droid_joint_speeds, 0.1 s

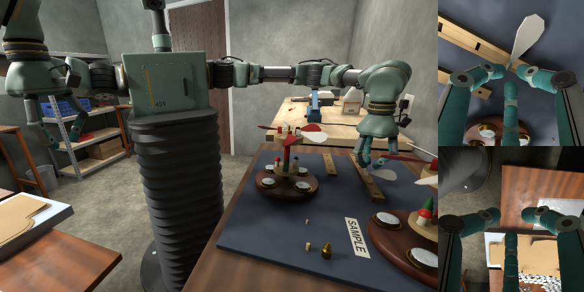R joints 118 60 -96 130 -107 117 -83, 350 -268 243, 0 0 -100, 41 -91 0, 31, tips 0 -23 146, 20 12 147, -20 12 146. L joints 79 70 -82 84 -128 106 0, 472 514 72, 0 1 -100, 94 33 0, 16, tips 0 16 146, 14 -8 147, -14 -8 146. Torso joints 344. Base. Camera 832 -74 352, -89 29 -35, 33 94 -6

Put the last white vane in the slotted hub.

[0.00, 0.00, 0.00, 0.00, 0.00, 0.00, 0.00, 0.79, 0.000, 0.000, 0.000, 0.000, 0.000, 0.000, 0.000, 0.000, 0.000, -0.08, -0.01, 0.01, -0.02, 0.03, -0.10, 0.04, 0.89, 0.000, 0.000, 0.000, 0.000, 0.000, 0.000, 0.000, 0.000, 0.000, 0.000, 0.000, 0.000, 0.00]
